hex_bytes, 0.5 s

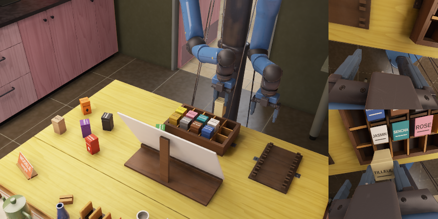R 263 898 1273, 0 100 0, -84 0 54, 43. L 456 947 1230, 0 100 0, -84 0 54, 94. Base. Camera 1074, 0 60 80, 100 0 0

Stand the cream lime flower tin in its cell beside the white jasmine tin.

8027FE9D38017FF81EA54800800800800800800000800800800
